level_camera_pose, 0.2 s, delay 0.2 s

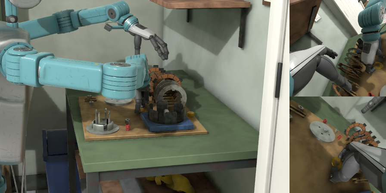R -7 554 1631, 0 100 1, 27 -1 96, 21, tips 17 21 106, 17 70 107, 6 44 73. L 25 385 1734, 23 97 -13, -83 26 49, 96, tips 15 12 123, 21 -106 124, 4 -106 125. Base. Camera 561, 0 29 96, 100 -1 0
R498638658500600501527499596021t500500500i500500500m500500500 L506596684523597487417526549096t500500500i500500500m500500500 B500500500

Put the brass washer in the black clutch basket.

R498638658500600501527499596017t500503500i500497500m500500496
